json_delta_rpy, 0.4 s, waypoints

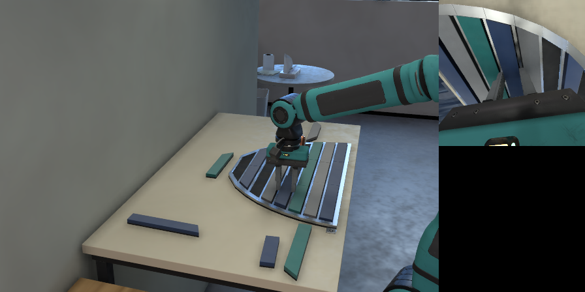R 441 -99 831, -1 -1 -100, 99 14 -1, 32. Camera 70 1096 1449, 41 -84 -37, -90 -44 -1

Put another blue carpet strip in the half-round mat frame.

{"arm": {"position": {"x": -0.1, "y": -0.2, "z": -1.0}, "grip": 0.40}}
